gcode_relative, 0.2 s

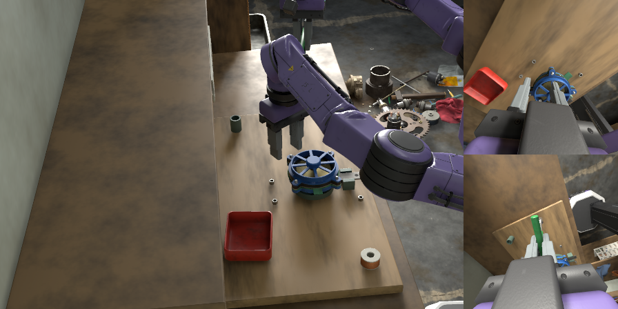R 452 -339 215, 0 0 -100, -99 17 0, 11. L 505 -79 121, 0 0 -100, -81 -58 0, 42. Base. Camera 538 1027 982, 6 -78 -62, -100 -1 -7

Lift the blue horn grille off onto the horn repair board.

T1 G91 G1 X0.0 Y0.0 Z0.0 A0.0 B0.0 C0.0 S0.0
T2 G91 G1 X-16.7 Y3.5 Z5.5 A-0.1 B0.4 C-7.9 S41.9
